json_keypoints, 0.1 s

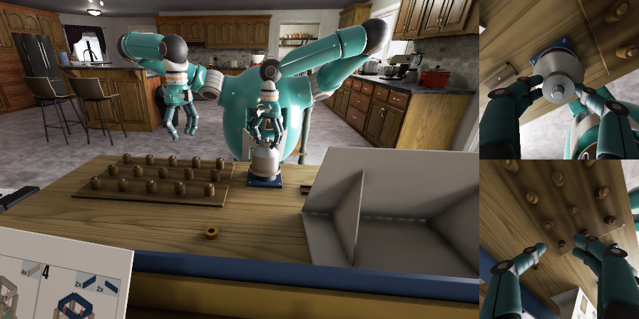R 417 -291 201, 0 -1 -100, -84 55 0, 41, tips 0 -30 145, 12 28 146, -12 28 147. L 338 -18 142, 1 -1 -100, -65 -76 0, 47, tips 0 32 146, 12 -32 147, -12 -31 147. Base. Camera 1097 -114 423, -91 0 -42, 0 100 0
{"right": {"points": [417.6, -290.3, 320.9, 442.5, -307.9, 201.0, 391.5, -274.6, 200.9], "thumb": [0.0, -29.6, 145.4], "index": [11.5, 28.4, 146.5], "middle": [-11.5, 28.3, 146.5]}, "left": {"points": [337.2, -16.4, 261.7, 316.5, -43.2, 141.8, 360.1, 7.3, 141.6], "thumb": [0.0, 32.0, 145.6], "index": [11.5, -32.3, 146.6], "middle": [-11.5, -31.4, 146.8]}, "base": [0.0, 0.0, 0.000]}

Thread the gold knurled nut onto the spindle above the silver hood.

{"right": {"points": [418.0, -290.0, 320.5, 443.0, -307.4, 200.5, 391.9, -274.4, 200.5], "thumb": [0.0, -29.9, 145.4], "index": [11.5, 27.9, 146.8], "middle": [-11.5, 27.9, 146.7]}, "left": {"points": [337.3, -16.3, 262.7, 314.4, -45.5, 142.8, 362.2, 9.8, 142.5], "thumb": [0.0, 35.5, 145.6], "index": [11.5, -34.7, 146.6], "middle": [-11.5, -33.8, 146.8]}, "base": [-0.1, 0.0, 0.000]}
